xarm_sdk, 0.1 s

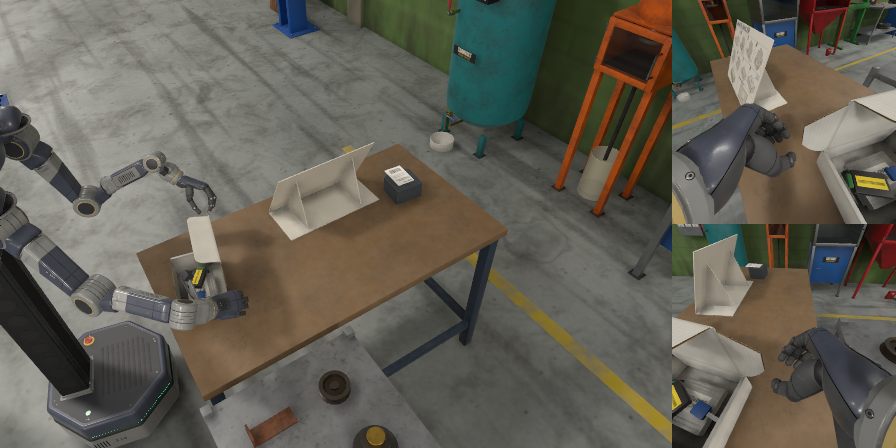R 598 -428 983, 0 58 -82, 100 0 0, 29, tips 15 25 125, 21 69 125, 4 69 125, -13 70 122, -28 72 110. L 589 16 985, 3 -56 -83, -100 -2 -2, 24, tips 16 -28 124, 21 -66 125, 4 -68 125, -12 -70 122, -27 -72 109. Base. Camera 640 -1421 2186, 21 69 -69, 94 -33 -4
right.set_servo_cartesian([598.3, -428.5, 983.4, -179.9, -35.3, 90.1])
right.set_gripper_position(260)
right.move_thumb(14.7, 24.7, 124.5)
right.move_index(20.9, 68.8, 125.2)
right.move_middle(3.8, 69.2, 125.3)
right.move_ring(-12.6, 69.9, 121.9)
right.move_little(-27.7, 71.7, 109.6)
left.set_servo_cartesian([589.0, 16.1, 984.9, -178.6, -34.0, -89.7])
left.set_gripper_position(210)
left.move_thumb(15.5, -28.4, 123.6)
left.move_index(20.8, -66.3, 124.8)
left.move_middle(4.0, -67.9, 124.9)
left.move_ring(-12.5, -70.2, 121.6)
left.move_little(-27.1, -71.8, 109.2)
base.move(0.0, 0.0, 0.0)

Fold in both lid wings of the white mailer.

right.set_servo_cartesian([602.5, -428.2, 982.8, -180.1, -35.2, 90.1])
right.set_gripper_position(258)
right.move_thumb(14.5, 24.7, 124.0)
right.move_index(20.8, 69.0, 125.3)
right.move_middle(3.9, 68.9, 125.4)
right.move_ring(-12.6, 70.4, 122.0)
right.move_little(-27.7, 71.6, 109.6)
left.set_servo_cartesian([596.6, 16.8, 983.9, -180.1, -34.8, -89.3])
left.set_gripper_position(264)
left.move_thumb(15.0, -24.2, 124.5)
left.move_index(20.8, -69.2, 124.6)
left.move_middle(3.8, -69.3, 124.9)
left.move_ring(-12.5, -69.4, 121.7)
left.move_little(-27.2, -71.6, 109.2)
base.move(0.0, -0.1, 0.0)
